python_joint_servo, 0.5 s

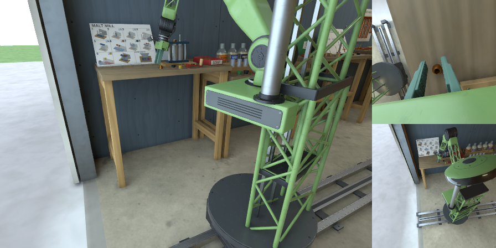R joints 3 39 112 36 31 -113, 808 32 831, 6 30 -95, 98 -22 0, 32. Torso joints 561. Base. Camera -368 773 1018, 70 -59 -40, -64 -77 1
arm.servo_j([0.055, 0.688, 1.958, 0.637, 0.536, -1.966])
arm.gripper.move(0.032)
torso.move(0.561)
base.move(0.000, 0.000, 0.000)

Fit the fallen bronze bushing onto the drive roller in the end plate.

arm.servo_j([0.145, 0.710, 1.987, 0.964, 0.630, -2.326])
